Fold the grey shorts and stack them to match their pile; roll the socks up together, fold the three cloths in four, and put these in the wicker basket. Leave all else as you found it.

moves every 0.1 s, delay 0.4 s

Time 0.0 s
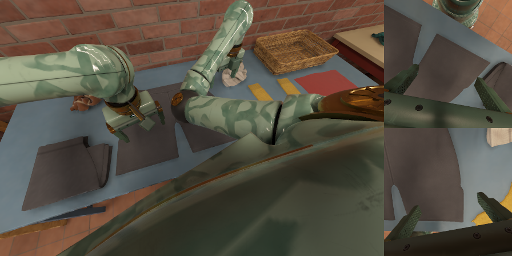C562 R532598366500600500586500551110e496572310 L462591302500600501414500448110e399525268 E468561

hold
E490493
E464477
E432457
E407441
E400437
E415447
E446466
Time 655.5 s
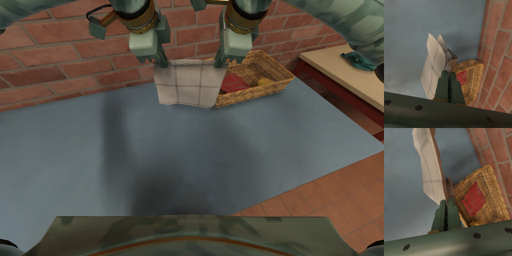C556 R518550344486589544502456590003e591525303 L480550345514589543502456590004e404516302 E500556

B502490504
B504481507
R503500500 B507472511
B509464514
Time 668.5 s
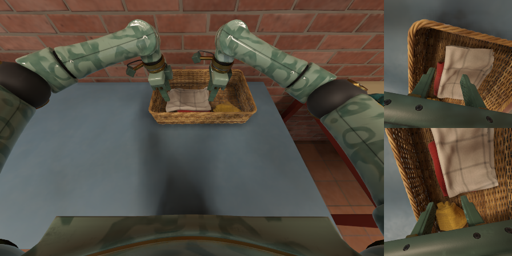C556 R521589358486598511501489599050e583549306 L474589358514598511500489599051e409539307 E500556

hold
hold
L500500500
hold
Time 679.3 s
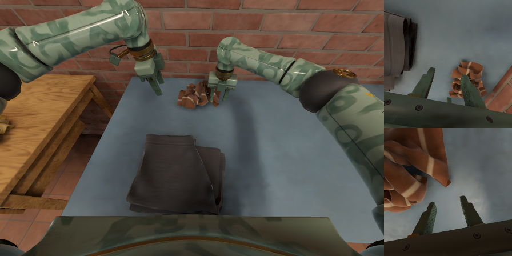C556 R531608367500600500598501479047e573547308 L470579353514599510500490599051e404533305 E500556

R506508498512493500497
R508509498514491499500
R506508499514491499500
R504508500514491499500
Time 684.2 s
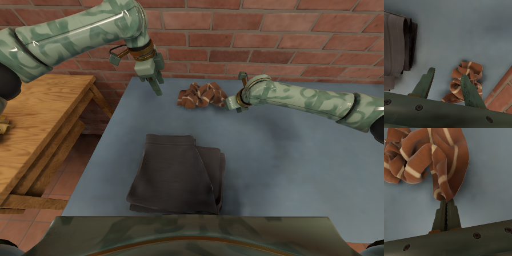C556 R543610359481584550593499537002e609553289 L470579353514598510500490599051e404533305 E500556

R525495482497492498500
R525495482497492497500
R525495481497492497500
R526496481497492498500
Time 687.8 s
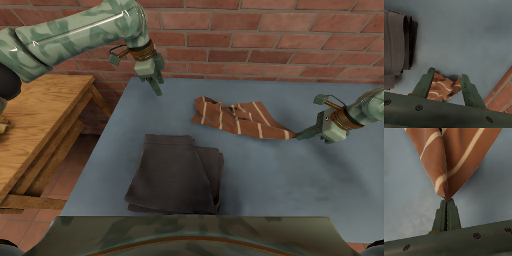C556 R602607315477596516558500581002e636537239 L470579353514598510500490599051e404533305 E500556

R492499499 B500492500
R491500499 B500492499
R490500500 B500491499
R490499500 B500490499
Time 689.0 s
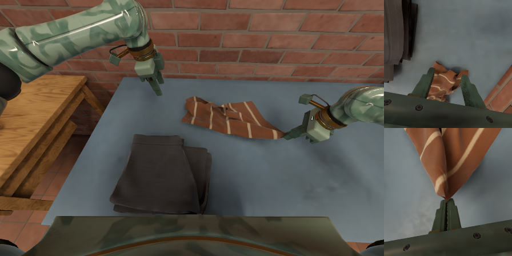C556 R590606315478596516558500582002e635539244 L470579353514598510500490599051e404533305 E500556

R485500500 B500486499
R485500500 B500485499
R484499500e498499510 B500485499
R484499500 B500485499
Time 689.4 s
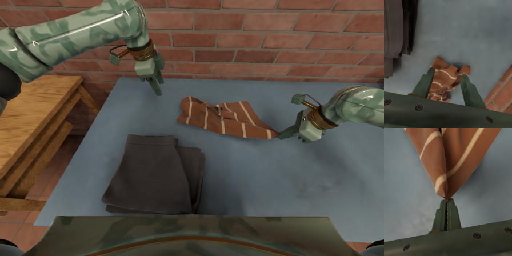C556 R584606316477596516557500582002e635540247 L470579353514599510500490599051e404533305 E500556

R484499500500499500500 B500484499
R483500499 B500484499
R483500500 B500484499
R483499500 B500483499
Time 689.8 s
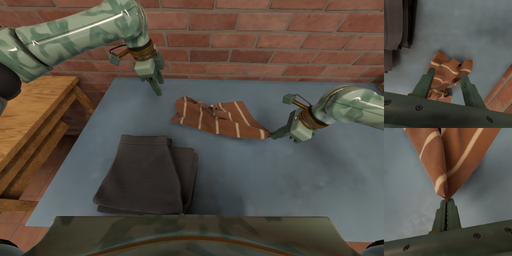C556 R577607316477596516557500582002e633541251 L470579353514599510500490599051e403533305 E500556

R483499500 B501483499
R482499500 B501483498
R482500500 B500483498
R482500500 B500483499
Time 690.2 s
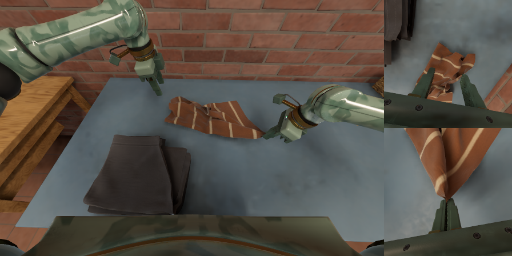C556 R569607316477596516557500582002e632542257 L470579353514599510500490599051e404533305 E500556

R482499499500499500500 B500483499
R482499500 B500483499
R482500500 B500483499
R481500500 B500482499
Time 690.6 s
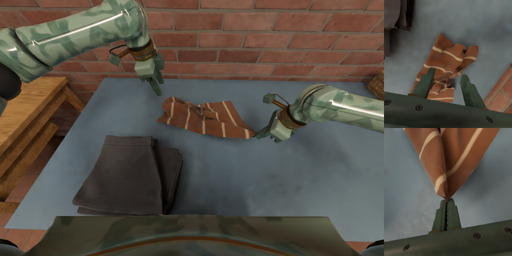C556 R562607317477596516557500582002e630543262 L470579353514599510500490599051e403533305 E500556

R482499500 B500482498
R482499500 B500482498
R481499499 B500482499
R482500499 B500483499
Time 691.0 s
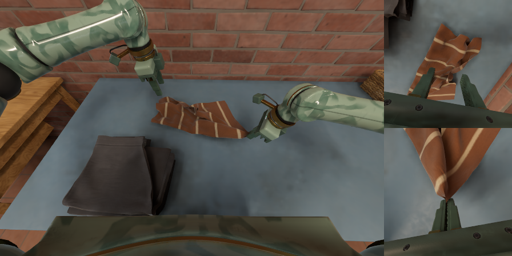C556 R554607317477596516556500583002e626544269 L470579353514599510500490599051e403533305 E500556

R482500500 B500483499
R482499500500499500500 B500483498
R482499500 B500482499
R483499500 B500483499
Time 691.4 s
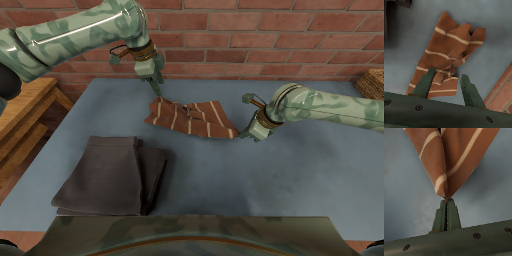C556 R545607317477596516556500583002e622546277 L470579353514599510500490599051e404533305 E500556

R483499500 B500484499
R482499499e487498514 B500484498
R483500499 B500483499
R484500500 B500484499
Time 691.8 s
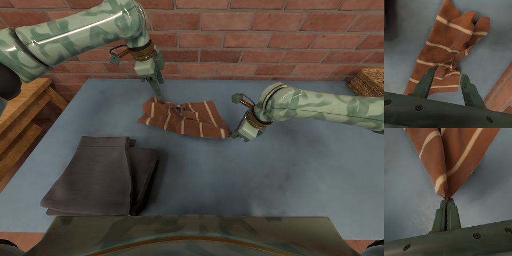C556 R538607318477596515556500583002e617547282 L470579353514599510500490599051e403533305 E500556

R484499500 B500484499
R484499499 B500485498
R484499499 B500485499
R485499500500499500500 B500486499
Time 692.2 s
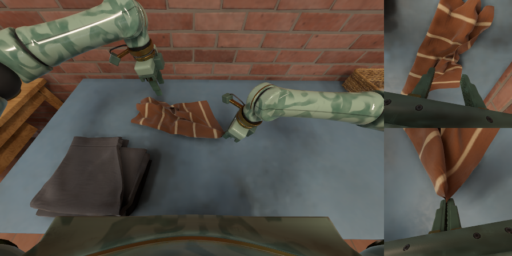C556 R531607318477596515556500583002e612547287 L470579353514599510500490599051e403533305 E500556

R486499500 B500486499
R486500499 B500486499
R486500499 B500487499
R487499499 B500488499
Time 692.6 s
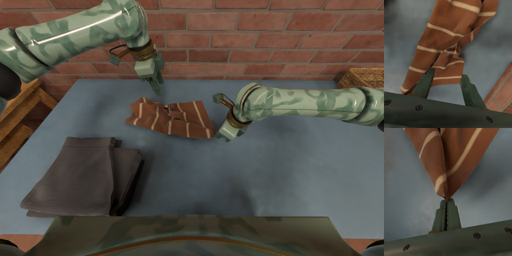C556 R524607318477596515556500583002e607547292 L470579353514599510500490599051e403533305 E500556

R487499500 B500488499
R488500500 B500488499
R489500499 B500489499
R489499499 B500489499
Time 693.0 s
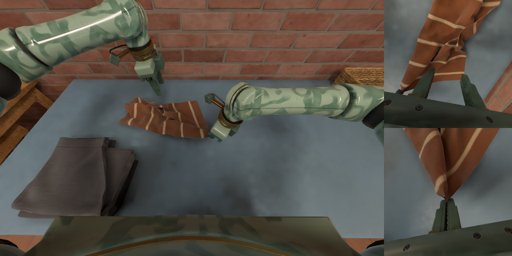C556 R518607318477596515555500583002e601548297 L470579353514599510500490599051e403533305 E500556

R489499499 B500490499
R491500500 B500491499
R491500500 B500491500
R491499499 B500492500
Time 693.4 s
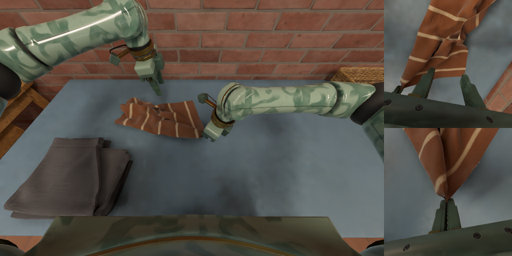C556 R513607318477596515555500583002e596548299 L470579353514599510500490599051e404533305 E500556

R492499499 B500492499
R493499499 B500493499
R494499500 B500494500
R494500500500499500500 B500495500
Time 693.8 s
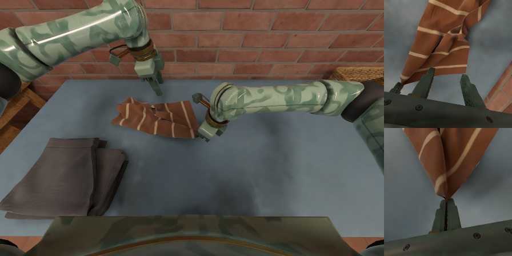C556 R509607318477596515555500583002e593548301 L470579353514599510500490599051e404533305 E500556

R495500499 B500495500
R496499499 B500495499
R497499499 B500496499
R497499500 B500497500
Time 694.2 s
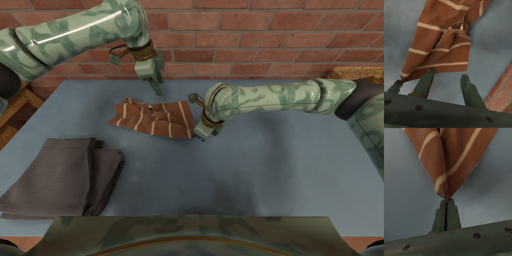C556 R505607318477596515555500584002e590548303 L470579353514599510500490599051e404533305 E500556

R497500500
B500499500
hold
R500499499
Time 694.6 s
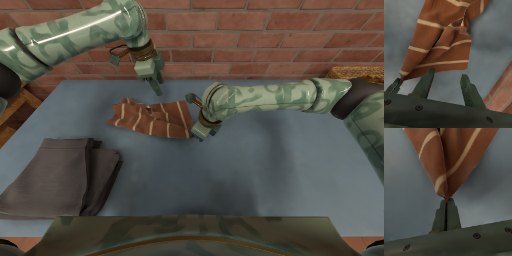C556 R504607318477596515554500584002e588548304 L470579353514599510500490599051e404533305 E500556

hold
hold
hold
R502500498 L501500499
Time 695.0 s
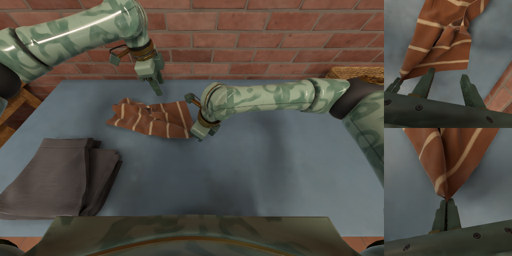C556 R503607318477596515554500584002e588548304 L470579353514599510500490599051e404533305 E500556

R508500492499499498500 L502504497498503500500
R515500485498498496500 L505508495496507500500
R519500481497498494500 L507510495496508500500
R521501481496498494500 L509510496496508500500
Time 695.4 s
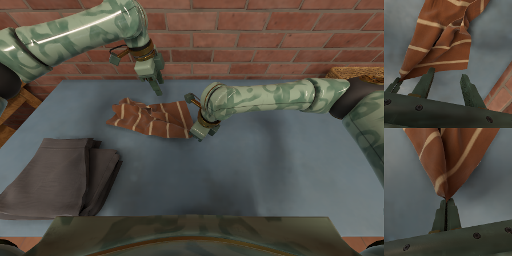C556 R503607318477596515554500584002e588548304 L470579353514599510500490599051e404533305 E500556

R521501482496498494500 L509510497496508501500
R522501483497498495500 L510509497496508501500
R522501484497498495500 L511509498497507501500
R522502484497499495500 L512510499499507502503
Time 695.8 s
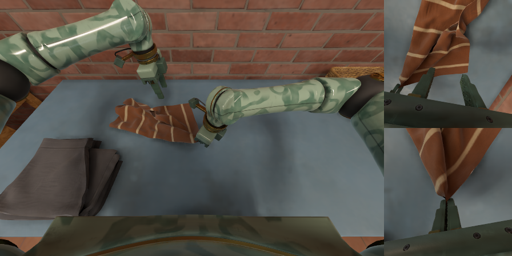C556 R510607312483598511553500585002e591546303 L472582352514599504510495599051e406535306 E500556

R523502484498499495500 L513510500501507502500
R524502485498499496500 L515510501501507502503
R525501485498499496500 L518509501501507502500
R525502485497499496500 L519509502501507502500
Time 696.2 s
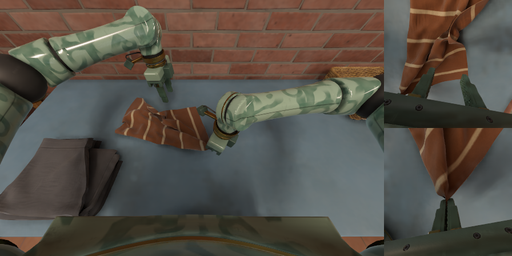C556 R519608305489599506550500586002e596544301 L477587351513599497521500598051e412538308 E500556

R525502486497498495500 L520510502501507502500
R524502487498498496500 L519509502501506502500
R515501492499499497500 L512505501501504501500
hold
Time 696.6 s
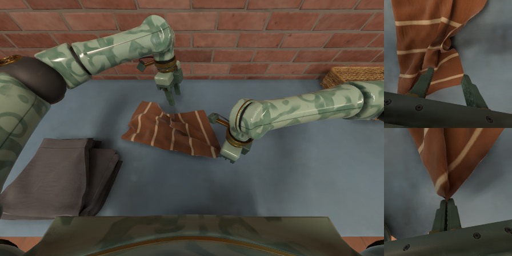C556 R531609297496600502549500587002e604542296 L485592352509600497533500595055e421541311 E500556

hold
hold
hold
hold
